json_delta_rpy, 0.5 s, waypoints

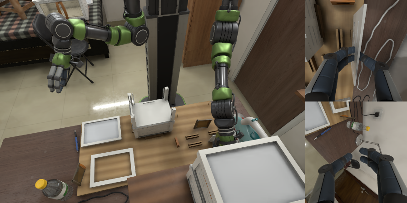R 324 -565 346, 71 -35 -60, 64 -1 77, 17, tips 0 -18 145, 12 16 146, -12 16 147. L 646 63 90, 20 0 -98, 98 -1 20, 0, tips 0 7 144, 12 -8 146, -12 -8 146. Base. Camera 833 -278 842, -59 12 -80, 21 98 -1

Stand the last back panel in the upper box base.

{"right": {"position": {"x": 0.1, "y": 0.0, "z": -0.1}, "thumb": {"thumb_x": 0.0, "thumb_y": -0.1, "thumb_z": 0.0}, "index": {"index_x": 0.0, "index_y": 0.4, "index_z": 0.0}, "middle": {"middle_x": 0.0, "middle_y": 0.4, "middle_z": -0.1}}, "left": {"position": {"x": -10.4, "y": -2.3, "z": 47.1}, "rotation": {"roll": 0.0, "pitch": -0.3, "yaw": 0.0}, "thumb": {"thumb_x": 0.0, "thumb_y": -31.0, "thumb_z": -22.0}, "index": {"index_x": 0.0, "index_y": 26.8, "index_z": -15.7}, "middle": {"middle_x": 0.0, "middle_y": 26.8, "middle_z": -15.8}}, "base": {"forward": 0.0, "left": -0.2, "turn_left": 0.0}}
